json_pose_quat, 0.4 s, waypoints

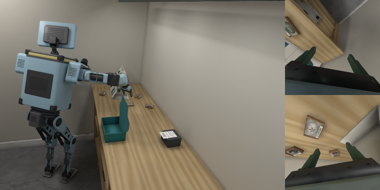R 390 -594 945, 45 -14 -88, 30 95 1, 84. L 527 -79 978, 29 -12 -95, 38 93 0, 104. Base. Camera -1322 -1111 1754, 89 19 -41, 25 -96 10
{"right": {"position": [0.390, -0.594, 0.945], "rotation": [0.243, 0.151, 0.958, -0.034], "gripper": 0.084}, "left": {"position": [0.527, -0.079, 0.978], "rotation": [0.153, 0.190, 0.969, -0.031], "gripper": 0.104}, "base": [0.000, 0.000, 0.000]}

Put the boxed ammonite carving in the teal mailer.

{"right": {"position": [0.459, -0.653, 0.923], "rotation": [0.307, 0.104, 0.945, -0.037]}}
